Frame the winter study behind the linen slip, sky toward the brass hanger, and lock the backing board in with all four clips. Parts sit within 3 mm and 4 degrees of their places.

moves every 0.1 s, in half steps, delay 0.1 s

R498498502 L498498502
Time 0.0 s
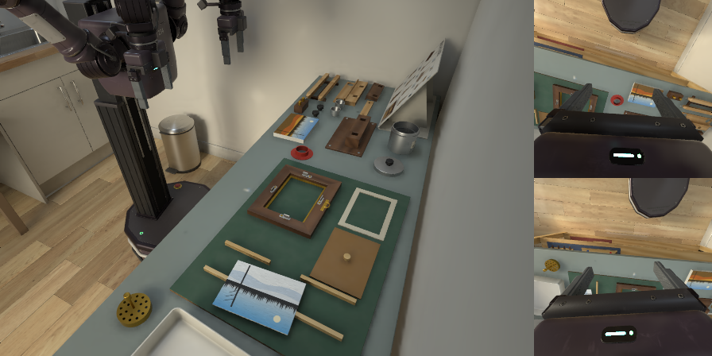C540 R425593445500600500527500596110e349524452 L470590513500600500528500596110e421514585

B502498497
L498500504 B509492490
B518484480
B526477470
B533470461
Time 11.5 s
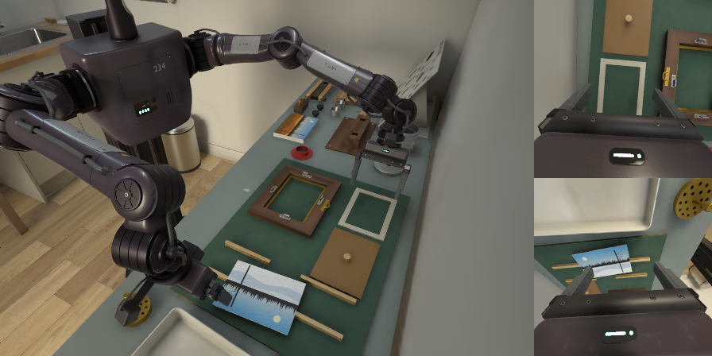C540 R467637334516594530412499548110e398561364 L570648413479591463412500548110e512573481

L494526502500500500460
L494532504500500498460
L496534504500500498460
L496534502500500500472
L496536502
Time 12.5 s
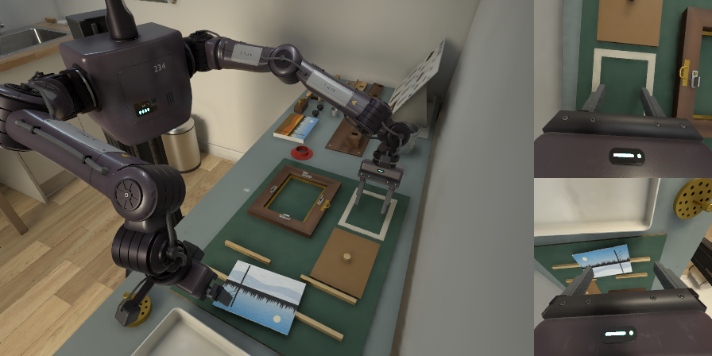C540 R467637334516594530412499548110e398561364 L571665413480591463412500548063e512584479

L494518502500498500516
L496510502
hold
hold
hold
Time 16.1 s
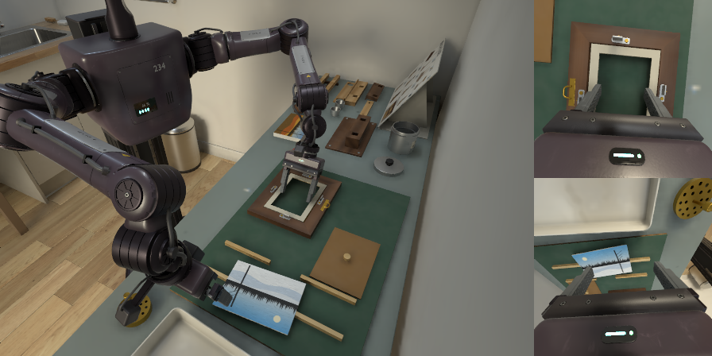C540 R467637334516594530412499548110e398561364 L518666426479591463413499549077e518577522

L498510500
hold
hold
hold
L498500502502500500490
hold
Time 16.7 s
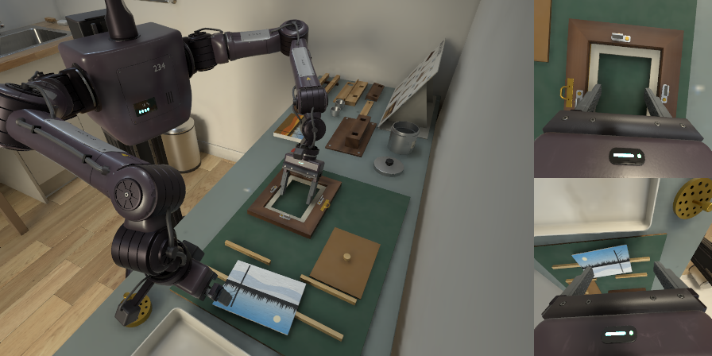C540 R467637334516594530412499548110e398561364 L518667426479591463413500549077e518578522

hold
L498500500500500500496
hold
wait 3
L500498500
L502498500
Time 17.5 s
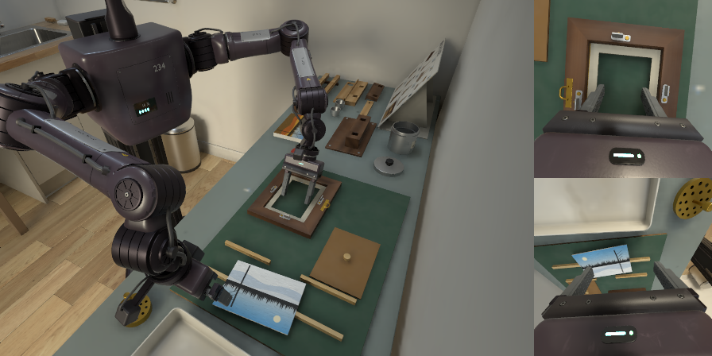C540 R467637334516594530412499548110e398561364 L518668426479591464413499549066e518578521

hold
hold
hold
L498480502e500488498
L498460500e498480498
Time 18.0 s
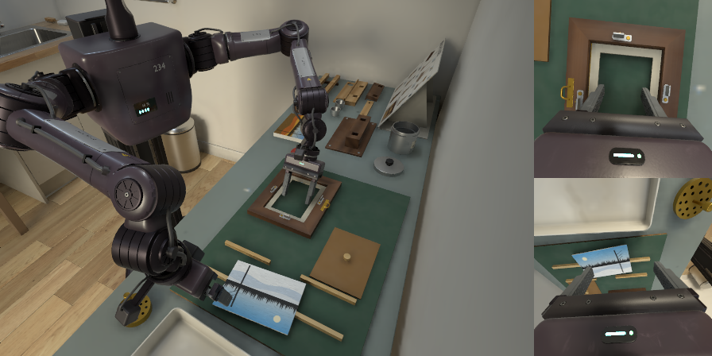C540 R467637334516594530412499548110e398561364 L518667426479591464413499549066e518578521

L498444498500498502500e498478504
L496438496500496506525
L494442476498486516500
L490456456498476528500
L486474438498468540500
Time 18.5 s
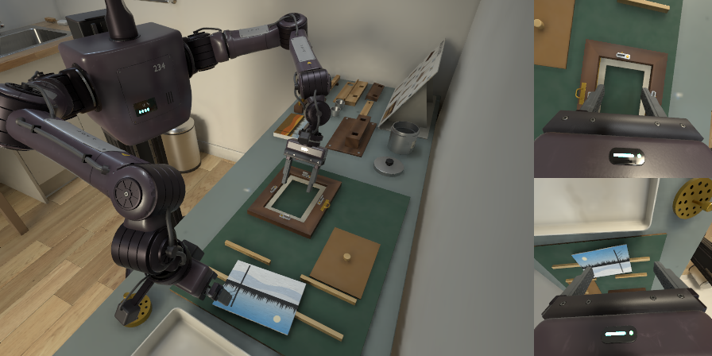C540 R467637334516594530412499548110e398561364 L518652422474588461409492541067e517573522

L488486428498460548500
L488492424498458550500
L486490424496458548500
L486488426496458548500
L488488426496458548500
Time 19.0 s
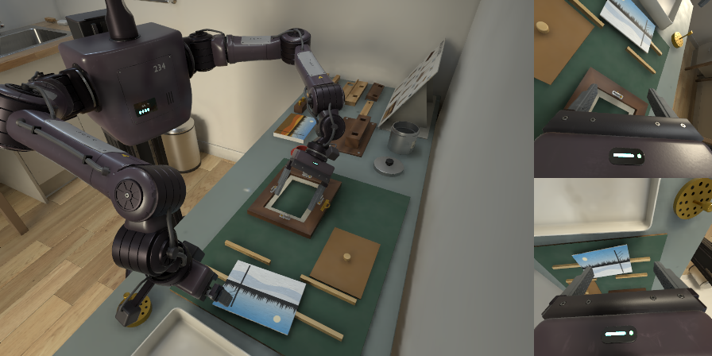C540 R467637334516594530412499548110e398561364 L514649399454569444416446504091e519584510

L492490424496458548500
L492490424496456550500
L492488424496456550500
L494488424496458548500
L496488424496458548500
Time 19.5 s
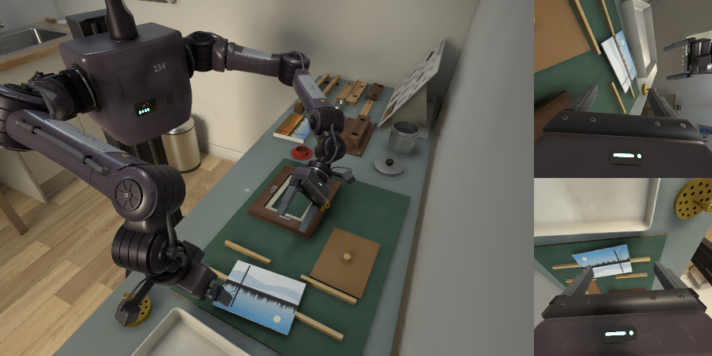C540 R467637334516594530412499548110e398561364 L512646380453547425450416480091e518597505

L496492428498460546500
L494504438498468536500
L492516448498478524500
L490522464498488510500
L490524478
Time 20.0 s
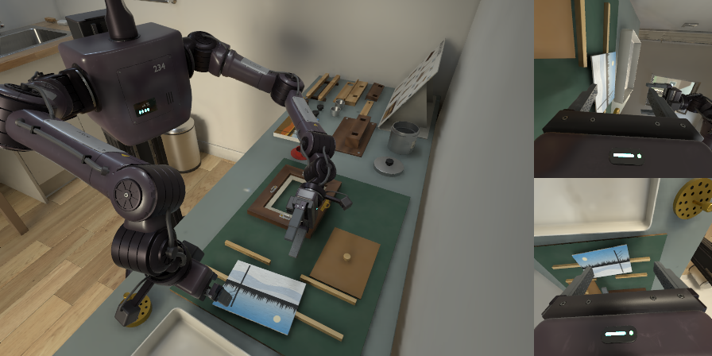C540 R467637334516594530412499548110e398561364 L511648362463531412488405471091e513611497

L494516492
L496502500500500500500
hold
hold
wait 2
L496508496
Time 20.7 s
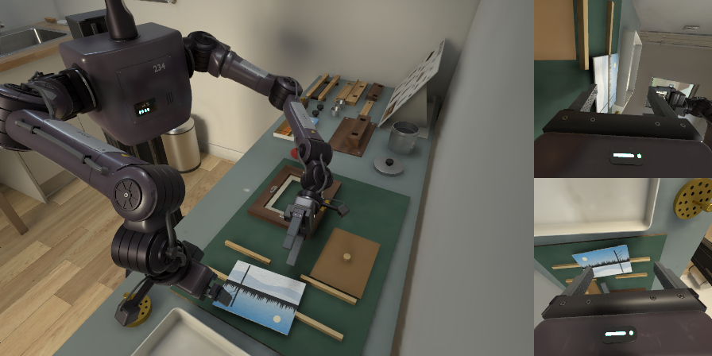C540 R467637334516594530412499548110e398561364 L510651360464531412488405472091e511613494

L494516490
L490520486
L490520486
L490518488
L492514488500498500500
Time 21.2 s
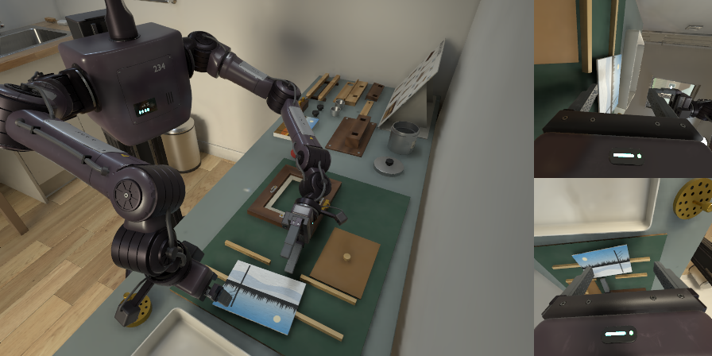C540 R467638333516594530412499548110e398561364 L508655357464531412488405471091e509614490

L492506488
L492500488
L494498488
L494500490
hold
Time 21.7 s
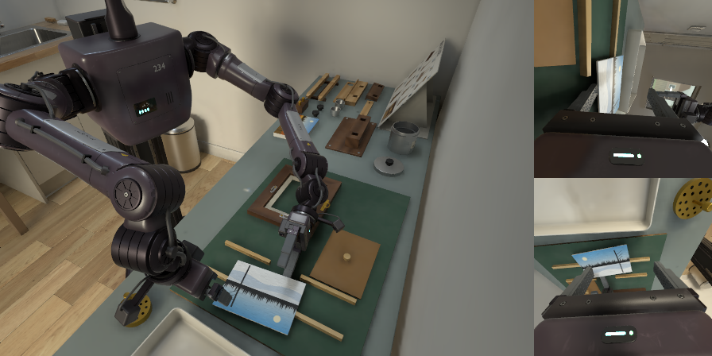C540 R467637334516594530412499548110e398561364 L507657353464531412488405471091e507615486

hold
hold
L498498500500500500460
L498498500500500500460
L498500502500500500460
L498498502498500500460
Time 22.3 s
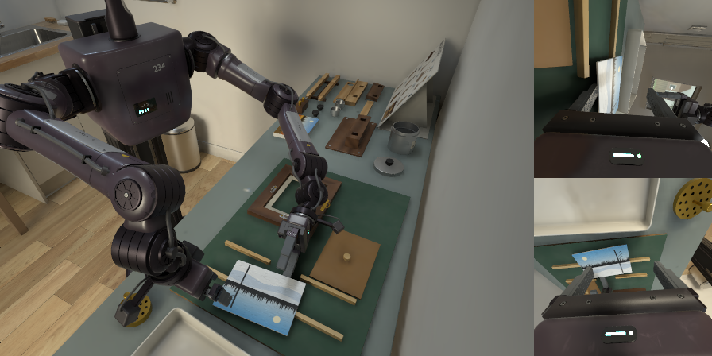C540 R467638334516594530412499548110e398561364 L506657352465531412488405471081e507615485

L498496502498500500460
L498496502500500500460
L500498504500500500460
L500498504500500500460
L500498502500500500471
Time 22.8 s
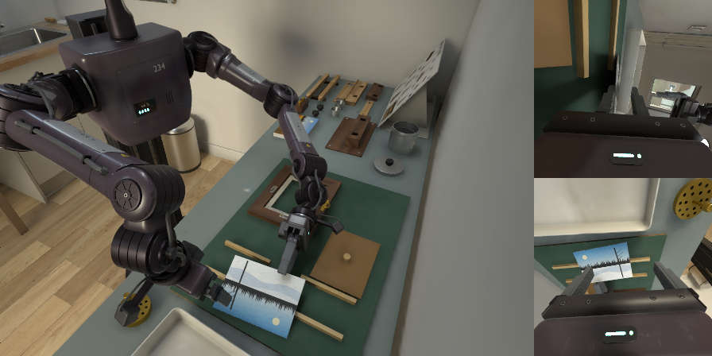C540 R467637333516594530412499548110e398561364 L506657352464531412488405471021e507615485

hold
hold
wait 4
L498498504
hold
hold
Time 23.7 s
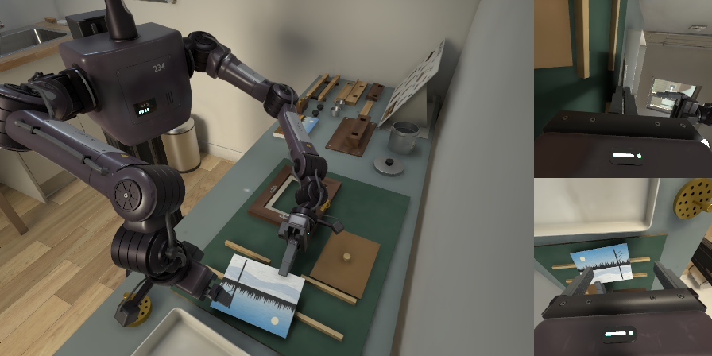C540 R467637333516594530412499548110e398561364 L506657352464531412488405471002e507615485

L500496504
hold
hold
L498480502498498496500
L500460502498494492500
L502440504500492486500
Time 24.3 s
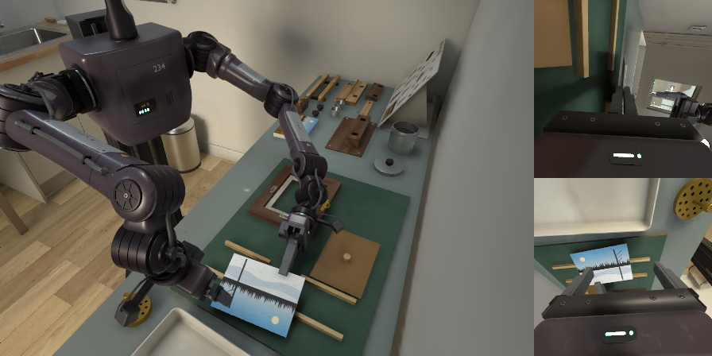C540 R467638333516594530412499548110e398561364 L507656352465531412487405471002e508615486

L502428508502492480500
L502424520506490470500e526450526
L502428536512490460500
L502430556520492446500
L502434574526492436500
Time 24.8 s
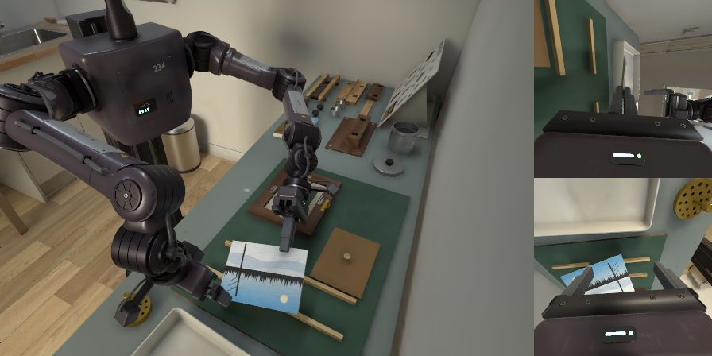C540 R467638333516594530412499548110e398561364 L508638356483542411467412465002e514604494

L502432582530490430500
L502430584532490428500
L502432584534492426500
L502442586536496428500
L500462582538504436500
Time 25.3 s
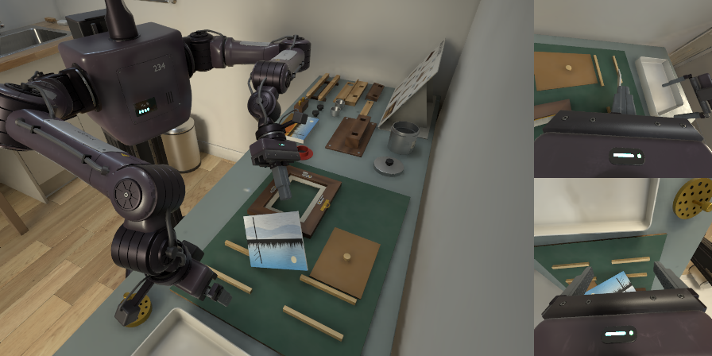C540 R467637334516594530412499548110e398561364 L509619378527562426427463443000e518581499

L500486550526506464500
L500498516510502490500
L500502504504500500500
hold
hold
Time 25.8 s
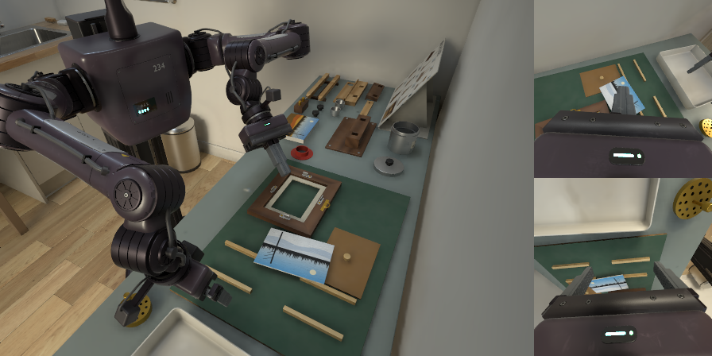C540 R467638334516594530412499548110e398561364 L509614389544563436419497441000e517572497

R500502512496496490500 L496504504496500508535
R506506522494492480500 L496512506490500520500
R512506532490486466500 L496520508484498530500
R520506542486482452500 L496524510482498538500
R524506548484480444500 L494526510480498542500
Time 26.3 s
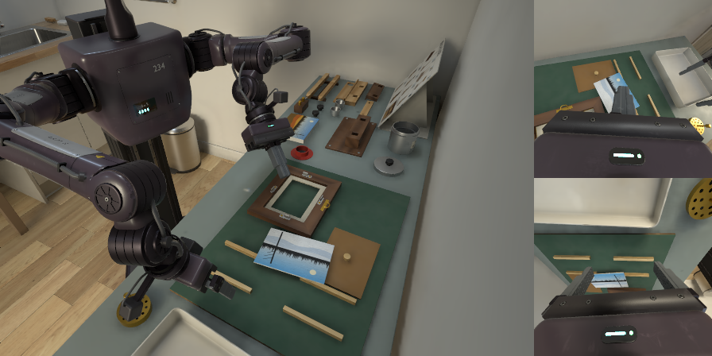C540 R469639337528592527410515542110e384564358 L509617390536564432421482441000e518577503

R526506552482478442500 L494526510478498544500
R526504554482478440500 L496526510478498544500
R526504556482476438500 L498526510478500544500
R524504554482476440500e444544504 L496524508478500544500
R522504554482478440500e462538506 L496524510478498544500
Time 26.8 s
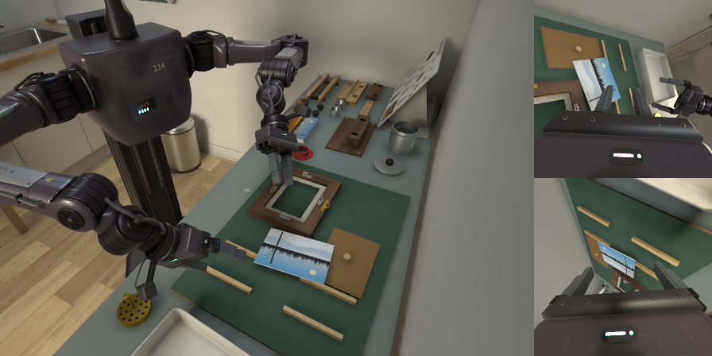C540 R476641351568569523427566517110e355578355 L508624392510560420439441448035e518589520

R518504556482478440500 L498524510478498544500
R516506554482478444500 L498522510478498544500
R520518546486482456500 L498522510478498544500
R524530534492490472500 L498522510478498544500
R524536520498496486500 L498522510478498544500
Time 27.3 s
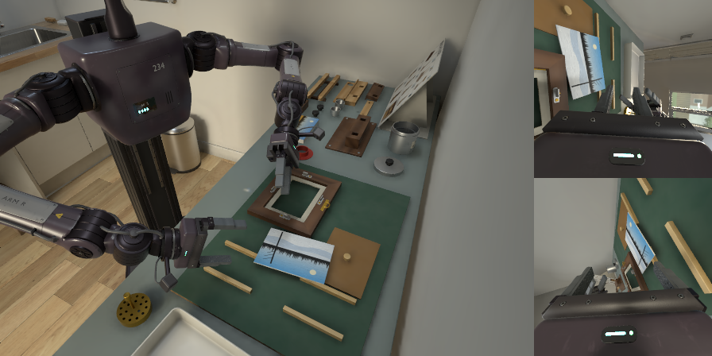C540 R482643365590532530468595493110e350588356 L507631394490542410472412462035e514598533

R518530512500498496500 L500522510478498542500e490522514
R508516508 L498520510478498542500e490526508
L498518510480498540500
R498500502 L498514508484500532500
L498508506490500520500
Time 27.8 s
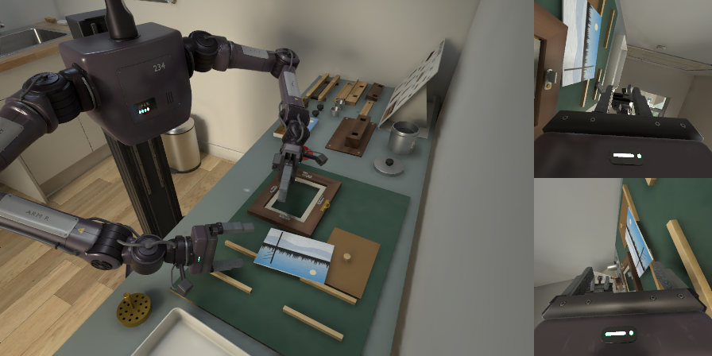C540 R486649368591527532474596491110e356593355 L507638397479515403514403482035e510607537

L498504504494500510500
hold
hold
hold
hold
hold
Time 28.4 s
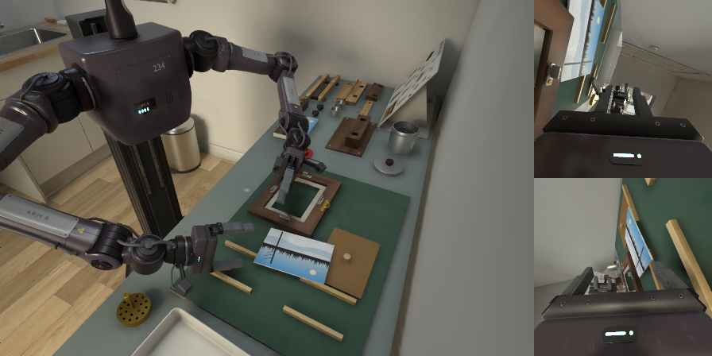C540 R486649368591528532474596491110e356593355 L507639397478510403521403486035e510608537

R500496498 L498498500
hold
hold
hold
R506508504
R514516506
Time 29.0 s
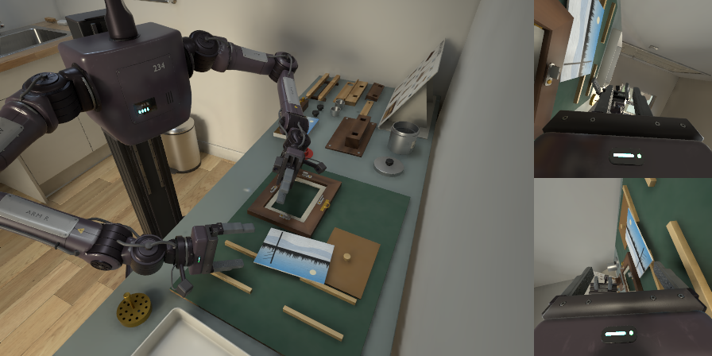C540 R487649367591528532474596491110e356593355 L507638397478510403521403485035e510608537

R518520508
R518520510
R516514508
R514506508
R512502506
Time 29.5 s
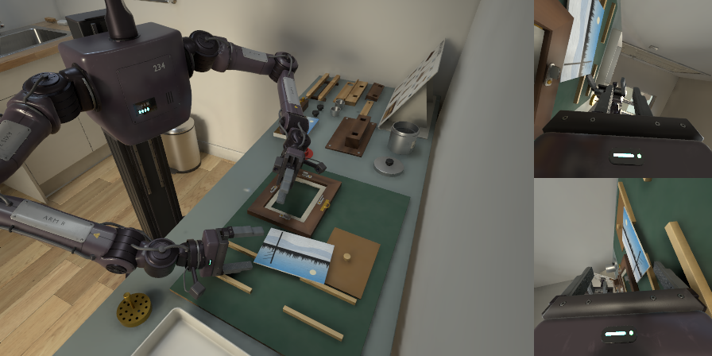C540 R492654369591528532474596491110e362596355 L507638397478510403521403485035e510608537

R514498506
R512498506
R512498506
hold
hold
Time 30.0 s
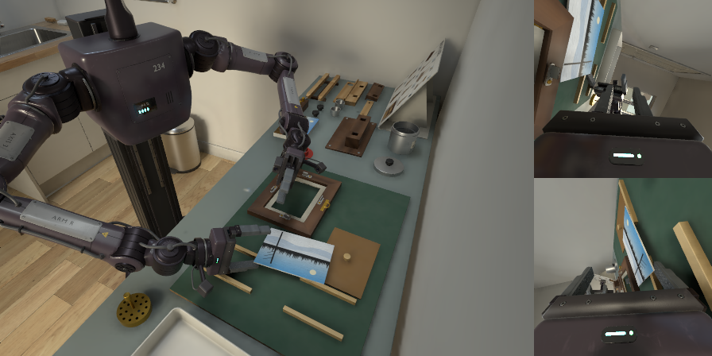C540 R496655370591528532474596491110e365597355 L507638397478510403521403485035e510608537

hold
R498498500500500500460
R498498502500500500460
R498498502500500500460
hold
R498498500500500498460
R498498500500500498460
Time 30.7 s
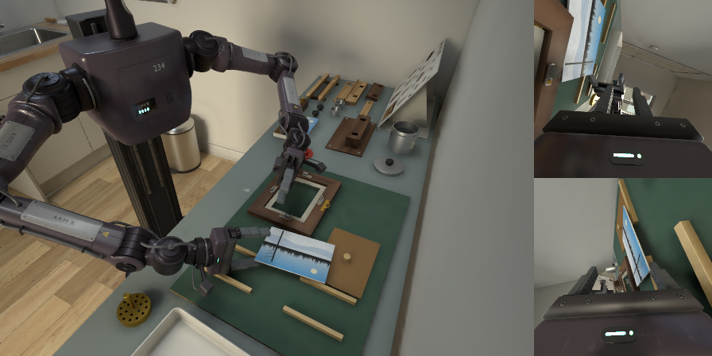C540 R496655370591528532474596491087e365597355 L507638397478510403521403485035e510608537

R498498502498500500460
R500498502498500500460
R500498502500500500460
R498498502500500500470
R498498500500500500500
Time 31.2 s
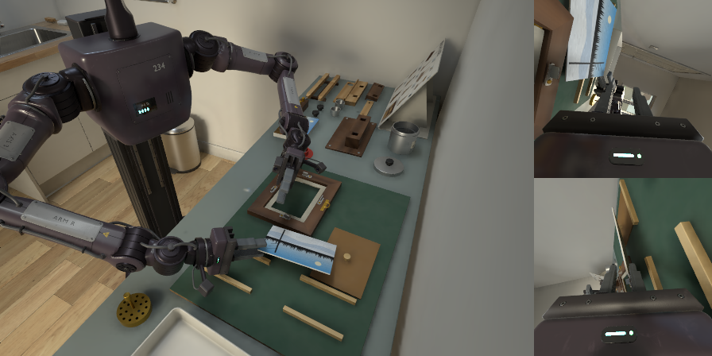C540 R496655370591527532474596491015e365597355 L507638397478510403521403486035e510608537

hold
hold
R498498502
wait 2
R494486496
R488474490
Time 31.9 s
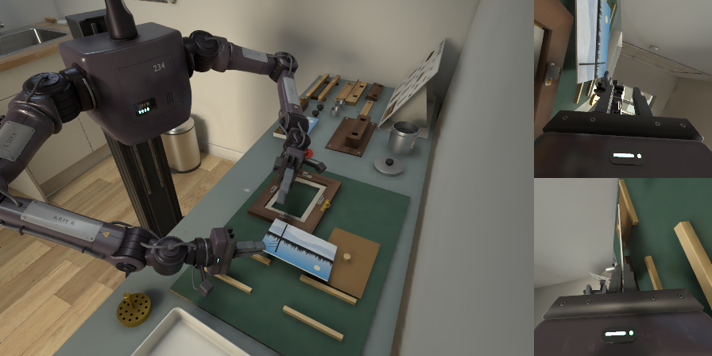C540 R496655370591528532474596491002e365597355 L507638397478510403521403486035e510608537

R482466486504498498500
R480466486508496498500e486482498
R476466482514492498500e486490500
R474466478522490496500e484502502
R472468476526490494500e488508502 L498500500
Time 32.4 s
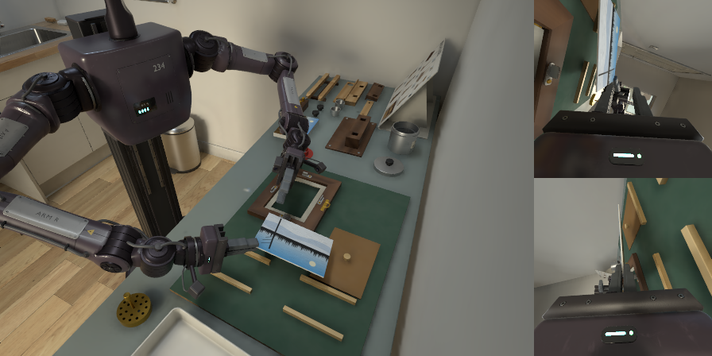C540 R490645365590524538475597498002e359594355 L507638397478510403521403486035e510608537

R474470478524488494500
R478472484520490496500
R482480490516492498500
R490488494
R496496498502500498500
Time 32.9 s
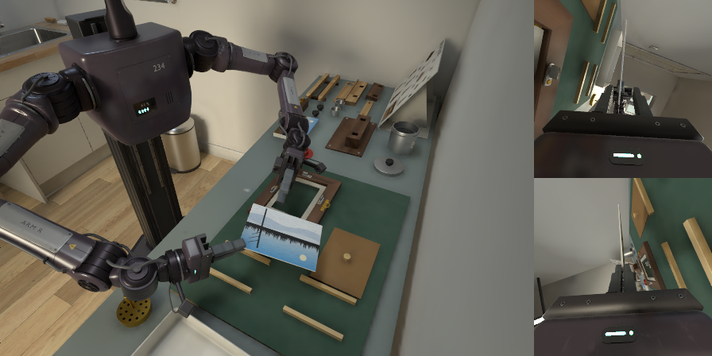C540 R485639361586513549478597514002e357595355 L507639397478510403521403485035e510608537

hold
hold
L496500486
L492502470
L488502460
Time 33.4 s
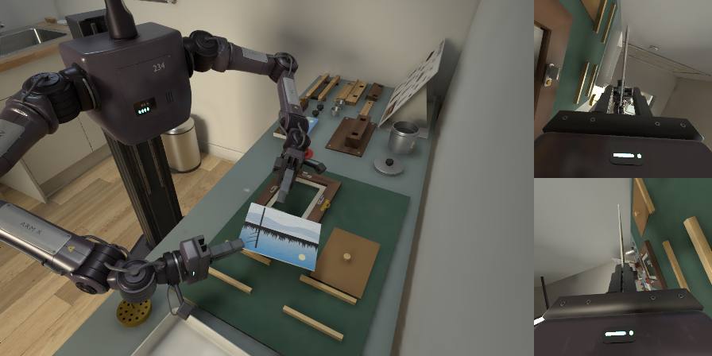C540 R484639360587512549479597515002e357596355 L507639396478510403521403485035e510609536

L488502460
L490500468
L492500474502500500500
L494500478
L494500482
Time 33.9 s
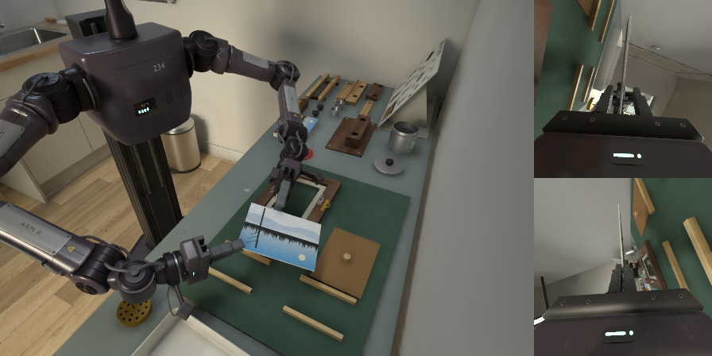C540 R484639360587512549479597515002e357596355 L504640386478510403521403485035e511613527

hold
L498500498
L498498502500500500465
hold
hold
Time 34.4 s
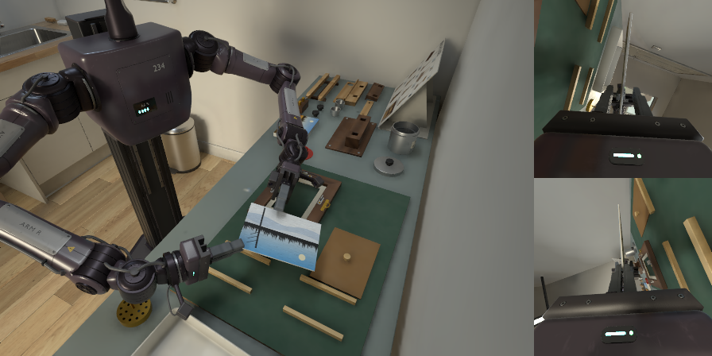C540 R484639360587512549479597515002e357596355 L504640383477511403521403485035e512613525

hold
hold
hold
hold
hold
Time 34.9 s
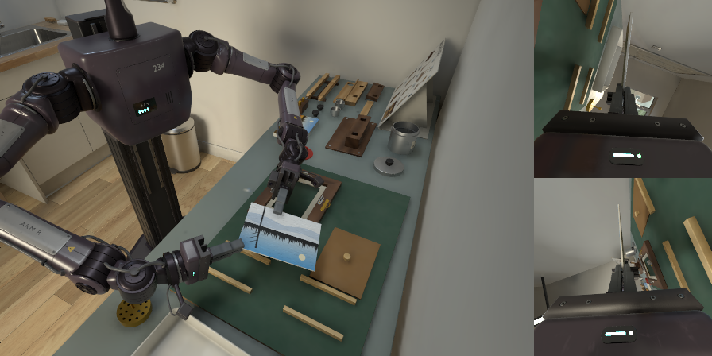C540 R484639360587511549479597515002e357596355 L504640383477511403521403485002e512613525

R498498504500500500528
hold
R500498502 L500498502
R500498502
hold
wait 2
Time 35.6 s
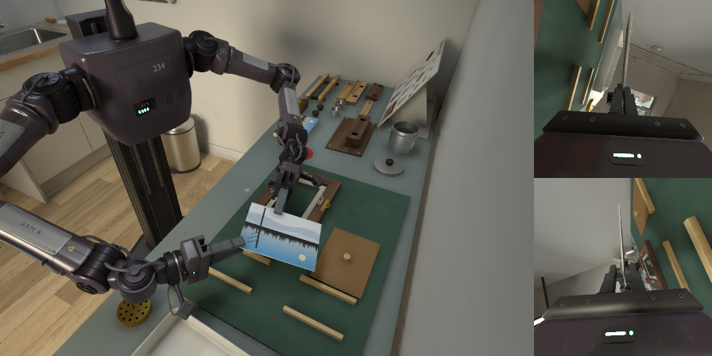C540 R485639360587511549479596515029e357596355 L504640383477511403521404484002e512613525

hold
R490496498
R476496490
R462494480500500502500
R452494478500502506500
